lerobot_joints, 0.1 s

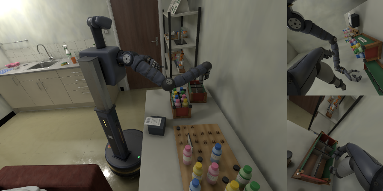R joints -19 58 48 71 82 -74 -51, 359 -700 971, 5 -1 -100, 99 14 4, 28, tips 15 25 124, 24 69 126, 6 68 125, -10 40 66, -22 39 59. L joints 74 -13 -95 54 -14 59 11, 386 -333 1074, -4 -96 -28, 98 1 -18, 96, tips 15 12 123, 21 -106 124, 4 -106 125, -13 -107 122, -28 -104 102. Torso joints 773. Base. Camera -756 -765 1572, 73 42 -54, 42 -90 -13
{"right_j1.pos": -19.0, "right_j2.pos": 57.8, "right_j3.pos": 47.9, "right_j4.pos": 70.9, "right_j5.pos": 81.9, "right_j6.pos": -74.3, "right_j7.pos": -51.4, "right_grip.pos": 29, "right_thumb_x.pos": 15.4, "right_thumb_y.pos": 25.5, "right_thumb_z.pos": 123.9, "right_index_x.pos": 23.7, "right_index_y.pos": 68.6, "right_index_z.pos": 125.6, "right_middle_x.pos": 6.3, "right_middle_y.pos": 68.2, "right_middle_z.pos": 125.1, "right_ring_x.pos": -9.7, "right_ring_y.pos": 40.1, "right_ring_z.pos": 65.9, "right_little_x.pos": -21.7, "right_little_y.pos": 38.8, "right_little_z.pos": 59.1, "left_j1.pos": 73.7, "left_j2.pos": -13.4, "left_j3.pos": -94.9, "left_j4.pos": 54.0, "left_j5.pos": -14.0, "left_j6.pos": 59.1, "left_j7.pos": 10.7, "left_grip.pos": 100, "left_thumb_x.pos": 15.1, "left_thumb_y.pos": 12.0, "left_thumb_z.pos": 123.1, "left_index_x.pos": 21.1, "left_index_y.pos": -105.7, "left_index_z.pos": 124.2, "left_middle_x.pos": 4.0, "left_middle_y.pos": -106.2, "left_middle_z.pos": 125.3, "left_ring_x.pos": -12.5, "left_ring_y.pos": -106.9, "left_ring_z.pos": 121.5, "left_little_x.pos": -28.1, "left_little_y.pos": -104.4, "left_little_z.pos": 102.2, "t1.pos": 773.0, "forward.pos": 0.0, "left.pos": 0.0, "turn_left.pos": 0.0}

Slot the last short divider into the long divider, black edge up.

{"right_j1.pos": -27.4, "right_j2.pos": 53.5, "right_j3.pos": 60.8, "right_j4.pos": 77.6, "right_j5.pos": 78.9, "right_j6.pos": -77.8, "right_j7.pos": -46.0, "right_grip.pos": 29, "right_thumb_x.pos": 15.4, "right_thumb_y.pos": 24.8, "right_thumb_z.pos": 123.7, "right_index_x.pos": 23.7, "right_index_y.pos": 68.7, "right_index_z.pos": 125.6, "right_middle_x.pos": 6.0, "right_middle_y.pos": 68.6, "right_middle_z.pos": 124.9, "right_ring_x.pos": -9.8, "right_ring_y.pos": 40.2, "right_ring_z.pos": 65.6, "right_little_x.pos": -21.6, "right_little_y.pos": 38.8, "right_little_z.pos": 59.2, "left_j1.pos": 73.7, "left_j2.pos": -13.3, "left_j3.pos": -94.9, "left_j4.pos": 54.1, "left_j5.pos": -14.0, "left_j6.pos": 59.0, "left_j7.pos": 10.7, "left_grip.pos": 100, "left_thumb_x.pos": 15.1, "left_thumb_y.pos": 12.0, "left_thumb_z.pos": 123.1, "left_index_x.pos": 21.1, "left_index_y.pos": -105.7, "left_index_z.pos": 124.2, "left_middle_x.pos": 4.0, "left_middle_y.pos": -106.2, "left_middle_z.pos": 125.3, "left_ring_x.pos": -12.5, "left_ring_y.pos": -106.9, "left_ring_z.pos": 121.5, "left_little_x.pos": -28.1, "left_little_y.pos": -104.4, "left_little_z.pos": 102.2, "t1.pos": 773.0, "forward.pos": 0.0, "left.pos": 0.0, "turn_left.pos": 0.0}
